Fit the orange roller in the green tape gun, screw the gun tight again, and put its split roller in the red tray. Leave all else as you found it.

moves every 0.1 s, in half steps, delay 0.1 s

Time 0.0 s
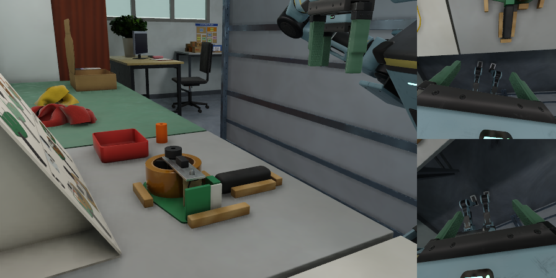C517 R579516467500600500482500598110e570485541 L551512393501600500482500598110e595478333

hold
B503499501
B511495505
B522490511
B532485517
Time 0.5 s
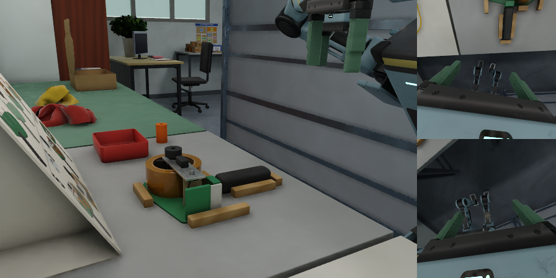C517 R574516467500600500480500598110e564485540 L547511393500600500480500598110e591478333

B542480521
B549477524
B554475527
B557474528
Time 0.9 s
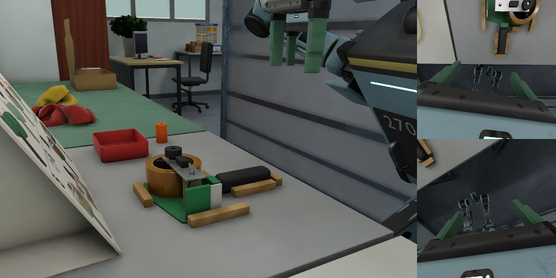C517 R550516466500600500474500596110e535485538 L528512390500600500473500596110e577478334

B560473529
B559474529
B555475528
B550477525
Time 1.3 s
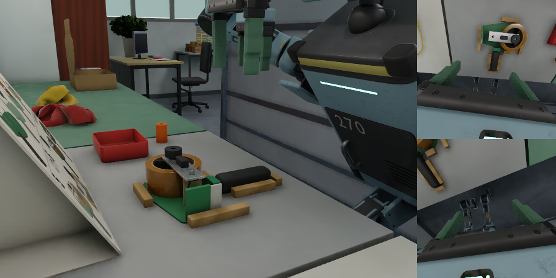C517 R520517462500600500465500594110e499485532 L505512384501600500465500594110e559478332

B543480522
B535484518
B525488513
B515493507
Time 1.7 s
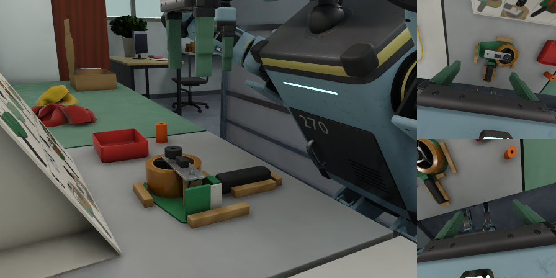C517 R501517458500600500460500592110e477485527 L491512379501600500460500591110e548478331

hold
hold
R502502489500524500460 L522508491500482500460 B500500500
R495506479500550500460 L539520483500460500460
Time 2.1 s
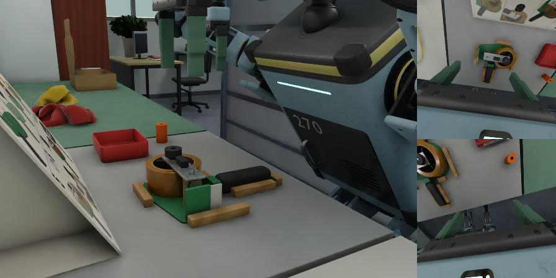C517 R501517457500600500466500594109e475484526 L493512378501600500454501589104e549478329

R487512464500574500460e504478481 L557534470500438500460
R488514456500594500460e507470476 L576542464500420500460
R489512453500604500470e508468471 L587544461500412500500e575522441
R489514453500606500500e509470469 L587546461500410500500e575536441
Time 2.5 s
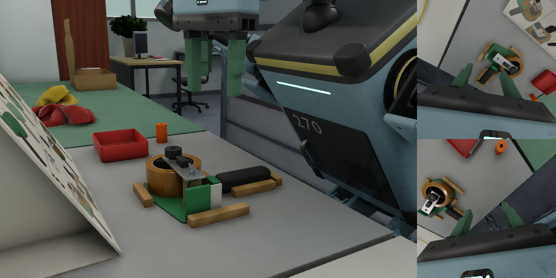C517 R498519448500600501532499595051e476479521 L508520370500600499414500551050e562481318

R487516454500604500500e498486464 L585548459502410500500e574546448
R488514456500604500500e493496461 L585544459502410500500e579544453
R488514456500604500500e490502459 L580542463500416500500e575546460
R488514456500604502500e490504459 L574540466500422500500e573542469
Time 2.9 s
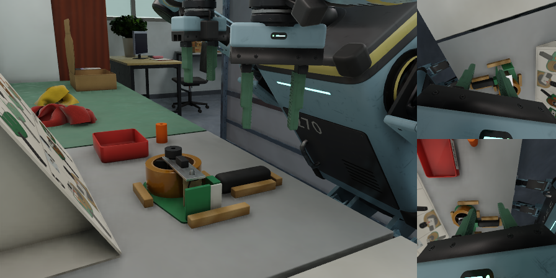C517 R495523438501600501590499544050e475477512 L526530362499600500401499487050e579491307

R488514456500602500500e492504459 L558530474500440498500
R487514454500602500500e492506459 L539520483500458498500
R487514454500602500500e494504458 L521512491500476500500
R488514456499600502500e497504460 L507504496
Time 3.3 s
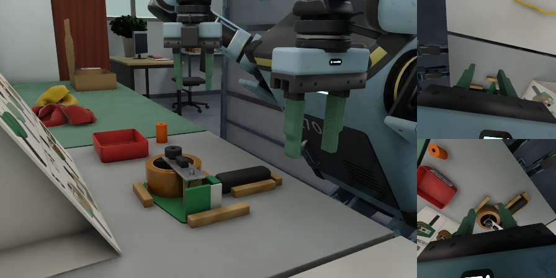C517 R492526428501600501595499469050e473478503 L535535357500600500411499454050e590495304

R488514456500604502500e499500461
R487514454500608500500e498504457
R487514452500606500500e499506459
R487518452500608500500e498510457
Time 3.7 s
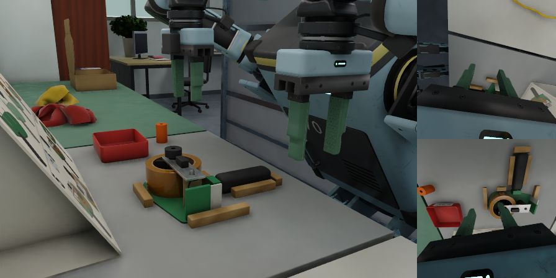C517 R489529418501600501544500410050e473479493 L535536357500600499411499454050e590495304

R487522452500608500500e499512459
R487528452500608500500
R487536454500604500500e501514459
R488540456499602502500e499520459
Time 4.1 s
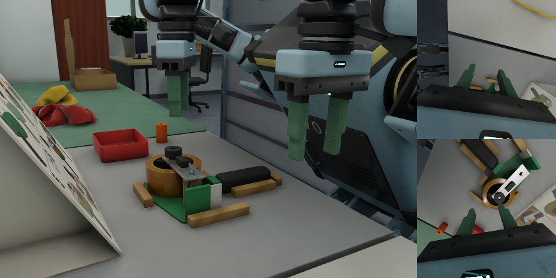C517 R486535407501600500465500406050e473481484 L535535357500600499411499454050e590495304

R490536465500582500500
R494526475500556500500
R497516486500532500500
R499506494498514500500
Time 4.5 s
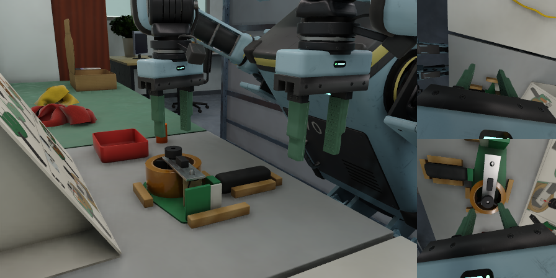C517 R484541401500600500428500430050e473483479 L535535357500600500411499454050e590495304

R500502498498504500500
hold
hold
R500516498502524500492
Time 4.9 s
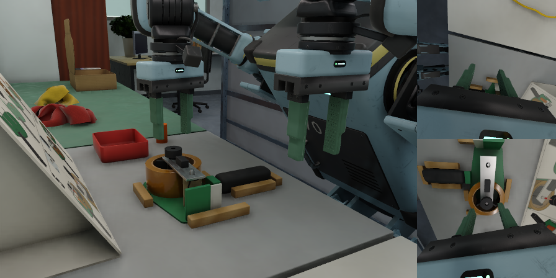C517 R484542401500600499425500433050e473483478 L535535357500600500411499454050e590495304

R501534496502546500500
R501544496500540500500
R501540498500524500500
R500524498500512500500
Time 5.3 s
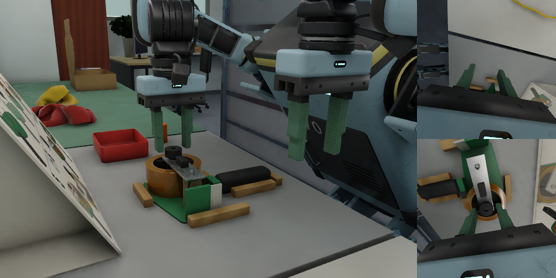C517 R484550400500600500410500456042e473485476 L535535357500600500411499454050e590495304

R500510498500504500460
R500502500498500500460
R500500500498500500469
R500500500500500500500
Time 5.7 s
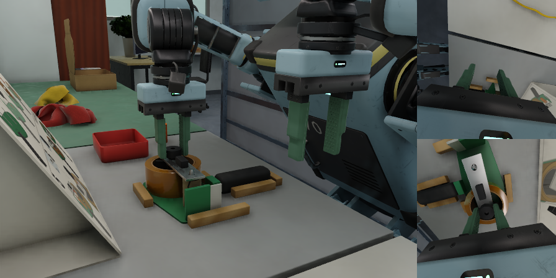C517 R484551400500600500410500457031e473485476 L535535357500600500411499454050e590495304

R500500500500492500500
R500498500500450500500
R500498500500406500500
R500498500500386500500
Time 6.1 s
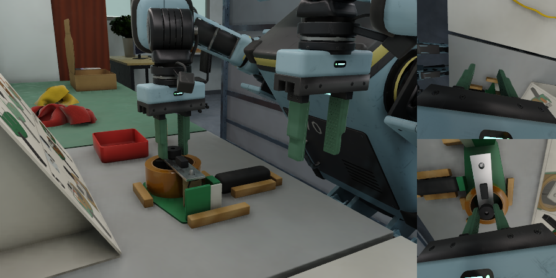C517 R484551400500600500431500428031e472488476 L535535357500600500411499454050e590495304

R500498500498384500500e492518502
R500498500498382500500
R500498500498382500500
R500498498498382500500
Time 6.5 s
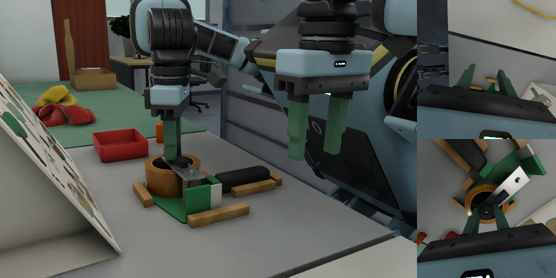C517 R484551400500600501512501401031e470493476 L535535357500600500411499454050e590495304

R500496498498382500500
R500496498498382500500
R500496498498384500500e496512501
R500496498498382500500
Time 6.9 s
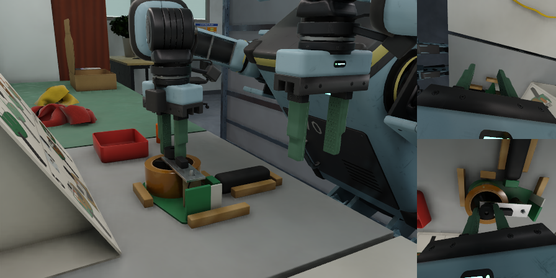C517 R484551400500600501585501447031e469497476 L535535357500600500411499454050e590495304

R500496500498382500500 L500500500
R500498500498384499500
R500498500498382499500
R502498500498382500500e498510500
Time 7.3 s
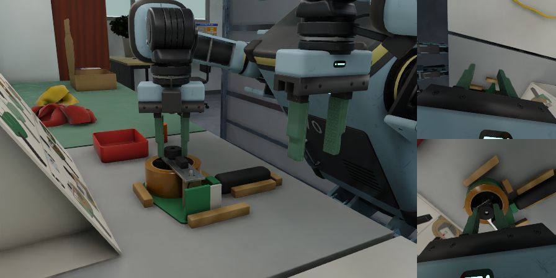C517 R484551400500600501595500532031e468501476 L535535357500600500411499454050e590495304

R502496500500382500500
R502496500500382500500
R500498498498382500500
R500498500498384499500
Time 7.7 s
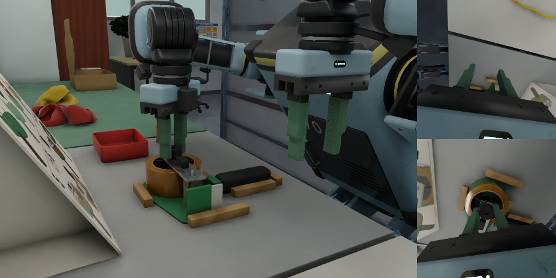C517 R484551400500600501535499594031e467504475 L535535357500600500411499454050e590495304

R500498500498382500500e498510500
R502498500500382500500
R502496500500384500500
R500496500498380500500
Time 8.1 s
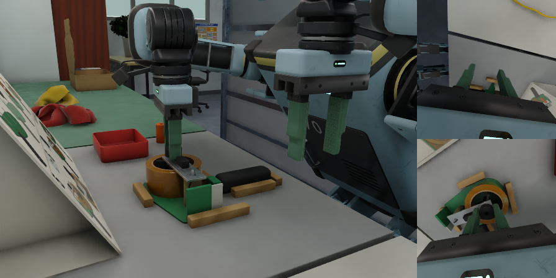C517 R484551400500600501449499586031e467507475 L535535357500600500411499454050e590495304

R500498500498382500500e499504502
R500498500500382500500
R500496498500390500500
R500496498498432500500
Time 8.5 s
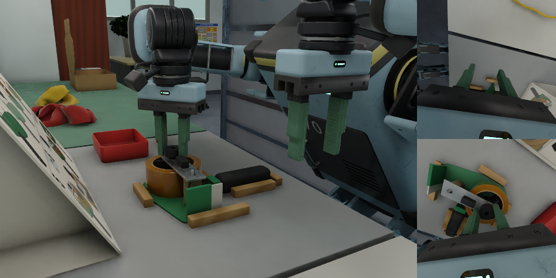C517 R484551400500600500401500517031e467509474 L535535357500600500411499454050e590495304

hold
hold
R500498502500500500500
R500498500500500500510
R500498500500500500507
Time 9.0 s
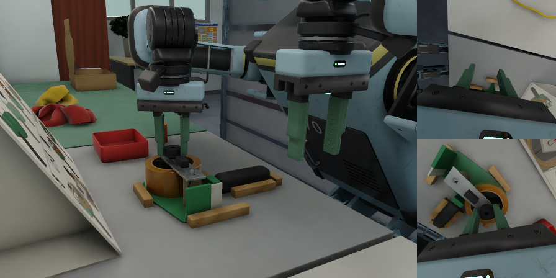C517 R484551400500600500400500507031e467509474 L535535357500600500411499454050e590495304

hold
hold
R500500500500506500500
R500490500500534500500
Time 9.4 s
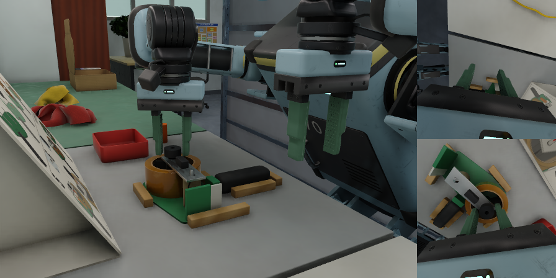C517 R484551400500600500400500507038e467509474 L535535357500600500411499454050e590495304

R500482500500568500500
R500486500500594498500
R502496500500606498500e501486504
R500500500500612500500
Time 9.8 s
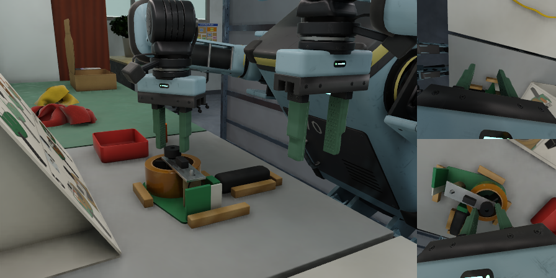C517 R484548400500600500419500559038e467506475 L535535357500600500411499454050e590495304

R500500502500612500500
R500500500500614498500
R500500500500612498500e502482501
R500500500500614500500
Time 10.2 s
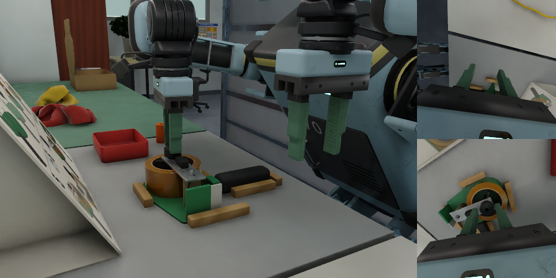C517 R484548400500600500491500600038e468503475 L535535357500600500411499454050e590495304

R500500500500612500500
R500502500500614498500
R500500500500612498500
R500500500500612500500
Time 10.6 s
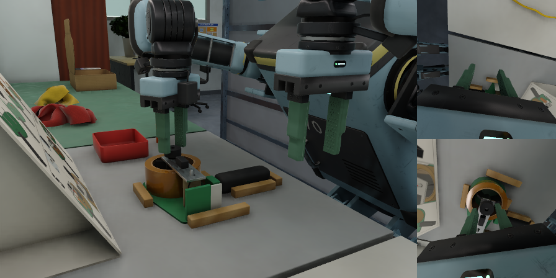C517 R484548400500600500569500572038e468501476 L535535357500600500411499454050e590495304

R500498500500614500500e505478503
R502498500500614500500
R500500500500614498500
R500502500500614498500
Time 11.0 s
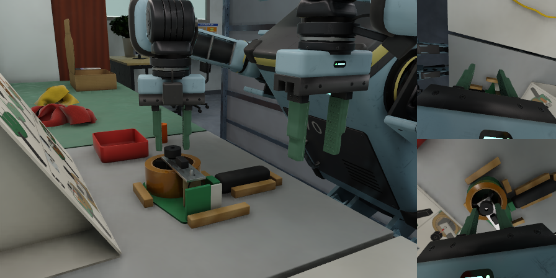C517 R484548400500600500600500495038e469497476 L535535357500600500411499454050e590495304

R500500500502614500500e507476503
R502498500502612500500
R500500500500614500500
R500502502500614500500
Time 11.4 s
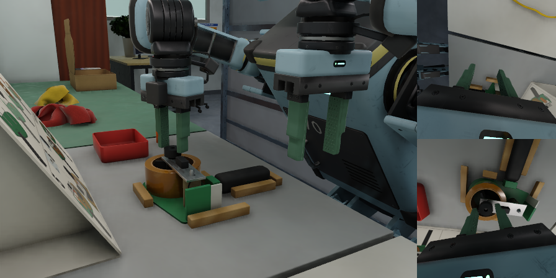C517 R484548400500600500561500421038e470492476 L535535357500600500411499454050e590495304

R500500502500612500500
R500500500500612500500e510474500
R500502500500610498500
R500510500500590498500
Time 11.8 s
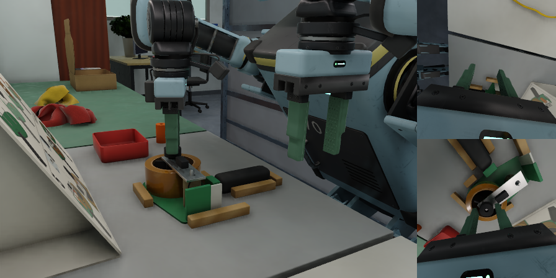C517 R484548400500600500481500402038e472487477 L535535357500600500411499454050e590495304

R500518500500566500462
R500514500500534500500
R500506500500512500500
hold
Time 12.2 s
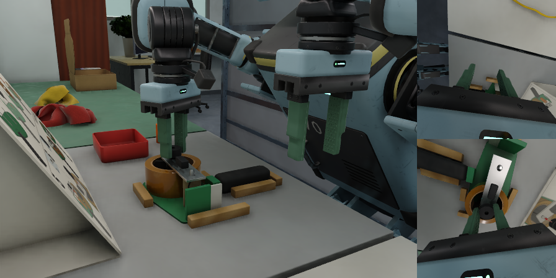C517 R484550400500600499443499418030e472486477 L535535357500600500411499454050e590495304

R500504500502490500500
R500502500500450500500
R498500500500408500500
R498500500500388500500e492520500
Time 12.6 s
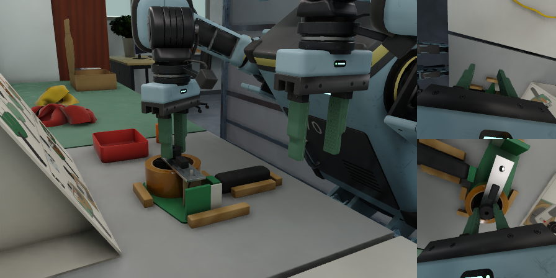C517 R485550400500600500465500406030e471489476 L535535357500600500411499454050e590495304

R500500498498382500500
R500500498498384500500
R500500498498384500500
R500500498498384500500e494518501
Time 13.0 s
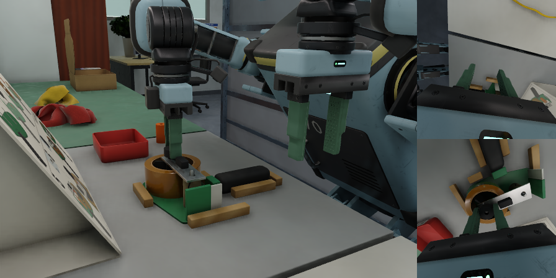C517 R484550400500600500549500413030e470494476 L535535357500600500411499454050e590495304

R500500498498384500500
R500500498498384500500
R500500500498384500500
R501500498498384500500e496514501
